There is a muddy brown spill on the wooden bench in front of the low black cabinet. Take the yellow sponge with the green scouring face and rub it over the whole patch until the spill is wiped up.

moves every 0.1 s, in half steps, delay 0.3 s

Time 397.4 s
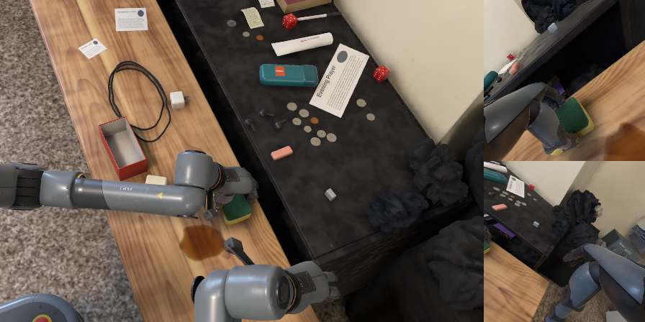C558 R548719317500600500591500542096t517487622i529606624m506607625r482607621e507701221 L528773385500600500409500459051t517487624i527420625m506419625r484420621e417742372

L501464473t500497500i500505500m500505500r501509499
L502462451t499497500r501507499
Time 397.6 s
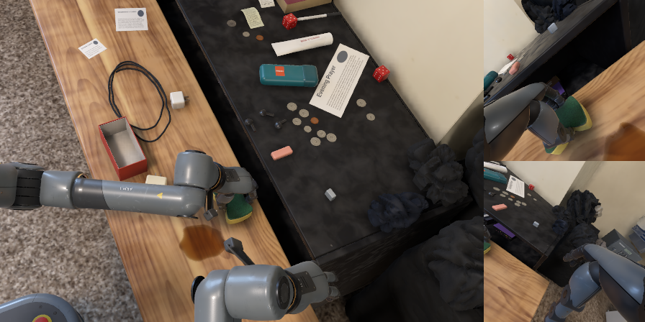C558 R548719317500600500591500542096t517487622i529606624m506607625r482607621e507701221 L528773385500600500409500459032t518474622i526427624m506424624r485422621e417742372

L501476436t499497499i500504499m500503500r501506499
L500494427t499496499i500503500
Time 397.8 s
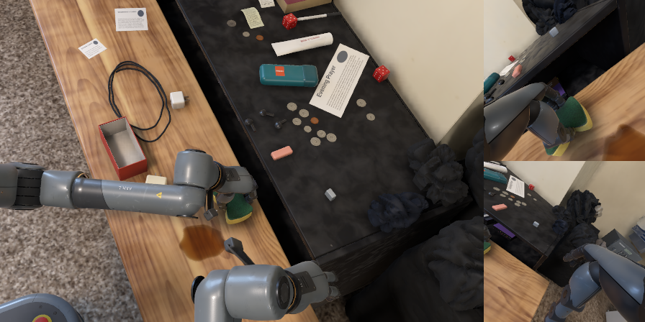C558 R548719317500600500591500542096t517487622i529606624m506607625r482607621e507701221 L528770384500600500409500458033t518476623i526427625m506427624r485427622e418741372

L500506437t500496499m500502500
L501506453i500502500
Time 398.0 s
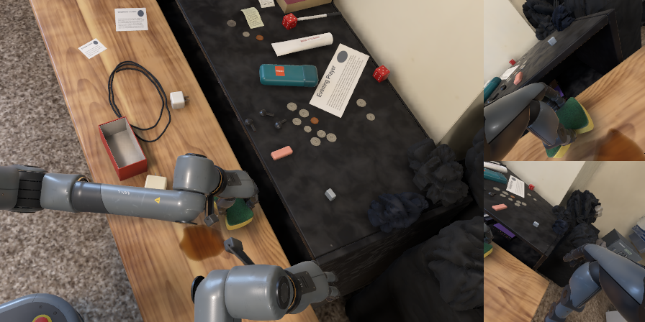C558 R548719317500600500591500542096t517487622i529606624m506607625r482607621e507700221 L529766378501600500409500459036t518480624i526427625m506428624r485429622e419742371

L501504473t500495500
Lm500501500
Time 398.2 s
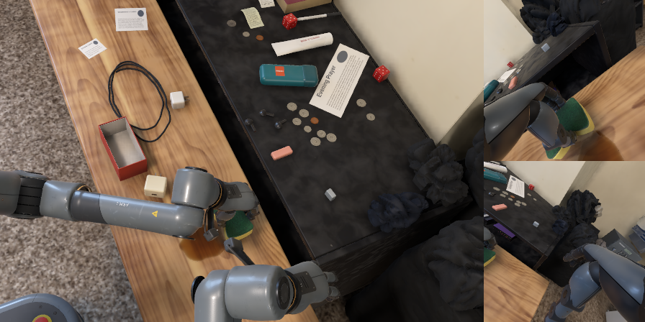C558 R548719317500600500591500542096t517487622i529606624m506607625r482607621e507700221 L529766370500600500409500459039t517483624i526427625m506428624r485430621e419743368

hold
hold
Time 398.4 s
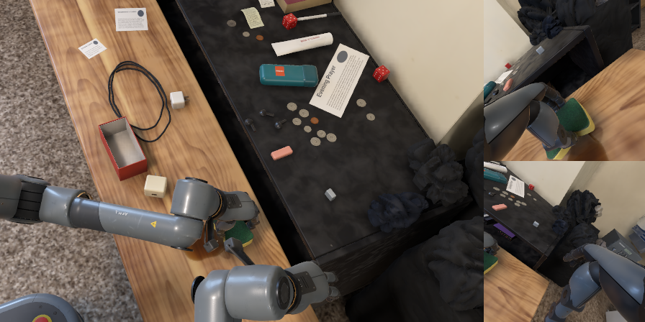C558 R548719317500600500591500542096t517487622i529606624m506607625r482607621e507700221 L529767367500600500409500458041t517484624i526426625m506428625r485430621e420743366

L500518500t500493499
L498534499
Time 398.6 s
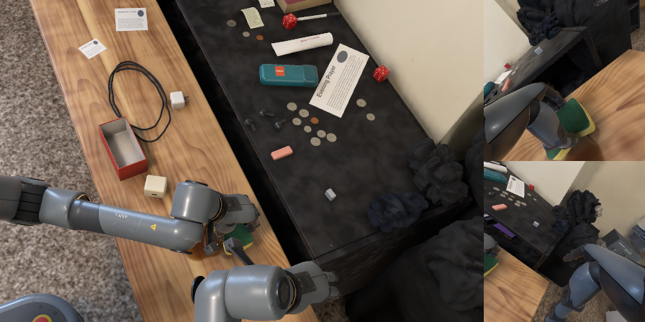C558 R548719317500600500591500542096t517487622i529606624m506607625r482607621e507700221 L529767365500600500409500459043t517486624i526426625m506427625r485430621e420744365

L489538494
L477530490i500502500
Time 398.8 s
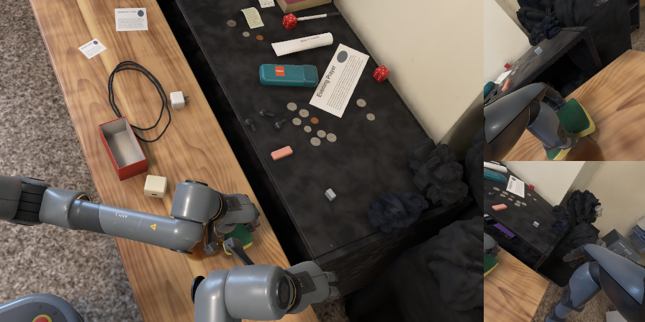C558 R548719317500600500591500542096t517487622i529606624m506607625r482607621e507700221 L529767365500600500409500459043t517486624i526426625m506427625r485430621e420744365

L462516484e462512501
L449508478
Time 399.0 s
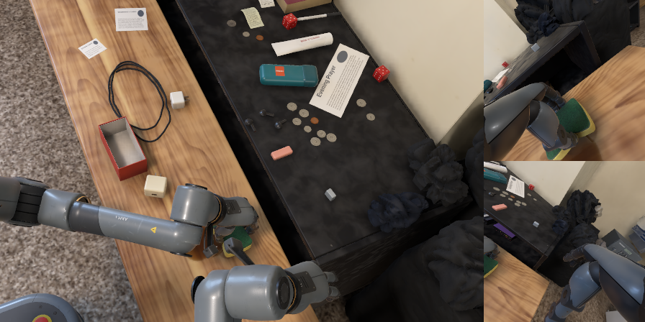C558 R548719317500600500591500542096t517487622i529606624m506607625r482607621e507701221 L529771365500600500409500459043t517487624i526426625m506427625r485430621e419744365

L441506475r500501500
L441504475
